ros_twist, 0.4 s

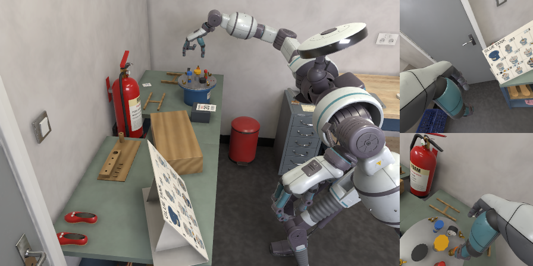R 600 -760 308, 1 -1 -100, 98 -17 1, 64, tips 22 2 153, 22 118 155, 8 54 93. L 417 594 382, 0 0 -100, -97 -26 0, 40, tips 21 -27 153, 30 -88 155, 6 -88 154. Base. Camera 721 1152 1006, -8 -83 -56, -100 7 3

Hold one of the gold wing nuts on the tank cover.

right_twist: {linear: {x: -0.144, y: -0.092, z: -0.141}, angular: {x: 0.00, y: -0.04, z: 0.05}}
right_gripper: {position: 0.040}
right_thumb: {thumb_x: 0.001, thumb_y: 0.034, thumb_z: 0.000}
right_index: {index_x: 0.001, index_y: -0.036, index_z: 0.000}
right_middle: {middle_x: 0.000, middle_y: 0.000, middle_z: 0.000}
left_twist: {linear: {x: 0.000, y: 0.000, z: 0.000}, angular: {x: 0.00, y: 0.00, z: 0.00}}
left_gripper: {position: 0.041}
left_thumb: {thumb_x: 0.000, thumb_y: 0.000, thumb_z: 0.000}
left_index: {index_x: 0.000, index_y: 0.000, index_z: 0.000}
left_middle: {middle_x: 0.000, middle_y: 0.000, middle_z: 0.000}
cmd_vel: {linear: {x: 0.000, y: 0.000}, angular: {z: 0.000}}
